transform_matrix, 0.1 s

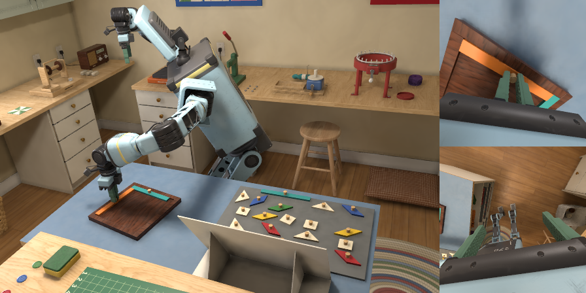R 390 -185 447, 0 0 -100, 0 -100 0, 110. L 468 440 39, 1 2 -100, -32 -95 -2, 13. Base. Camera 110 1813 971, -6 -87 -48, -99 11 -8
right matrix: 1.000 0.000 0.000 0.390 0.000 -1.000 0.000 -0.185 0.000 0.000 -1.000 0.447; gripper: 0.110
left matrix: 0.949 -0.315 0.007 0.468 -0.315 -0.949 0.017 0.440 0.001 -0.018 -1.000 0.039; gripper: 0.013
base: 0.000 0.000 0.000

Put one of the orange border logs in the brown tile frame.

right matrix: 1.000 0.000 0.000 0.390 0.000 -1.000 0.000 -0.185 0.000 0.000 -1.000 0.448
left matrix: 0.949 -0.316 -0.002 0.468 -0.315 -0.949 0.003 0.440 -0.003 -0.002 -1.000 0.036; gripper: 0.000
